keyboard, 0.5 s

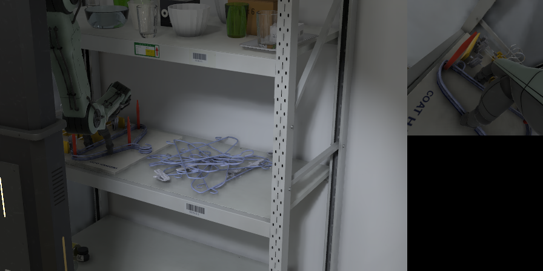R -392 868 2241, 7 99 10, -79 0 61, 89, tips 20 4 149, 30 112 152, 9 113 150, -13 52 68. Base. Camera 901, 0 35 94, 100 1 0

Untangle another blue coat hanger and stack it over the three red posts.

> z4 thumb 1 -24 0 index 0 6 0 middle 1 18 1
